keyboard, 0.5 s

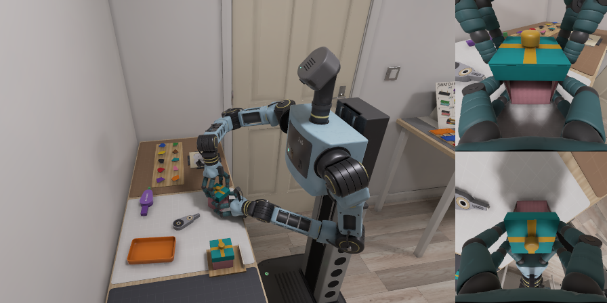R -51 756 923, 15 98 -12, 62 0 78, 68, tips 19 -41 131, 19 43 131, -19 43 131, -19 -42 131. L -34 812 913, -74 31 60, 63 0 78, 61, tips 18 38 131, 19 -39 131, -19 -39 131, -19 39 131. Base. Camera 841, -1 52 85, 100 1 0

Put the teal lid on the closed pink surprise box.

R> f6 x15 L> x15
